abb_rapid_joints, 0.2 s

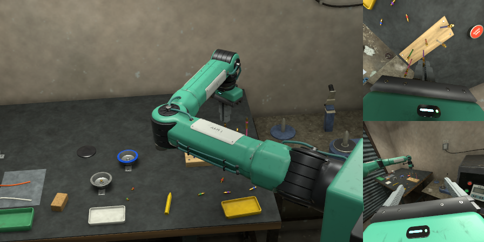R joints 29 22 -1 134 -92 73 -16, 468 -104 393, 29 96 -7, 96 -28 4, 110. L joints 47 84 -46 82 -94 90 165, 492 694 154, 0 0 -100, 20 98 0, 6. Torso joints 653. Camera -932 -113 1280, 68 47 -57, 54 -84 -4
T_ROB_R: MoveAbsJ [29.0,22.2,-0.9,133.9,-92.0,73.2,-16.2], vmax, fine, tool0;
T_ROB_R: g_MoveTo 110.0;
T_ROB_L: MoveAbsJ [47.1,83.9,-46.4,81.5,-94.2,90.0,164.6], vmax, fine, tool0;
T_ROB_L: g_MoveTo 6.4;
Set_torso [653.3];

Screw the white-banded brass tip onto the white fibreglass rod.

T_ROB_L: MoveAbsJ [47.4,84.3,-46.2,81.6,-94.0,90.5,164.3], vmax, fine, tool0;
T_ROB_L: g_MoveTo 0.5;
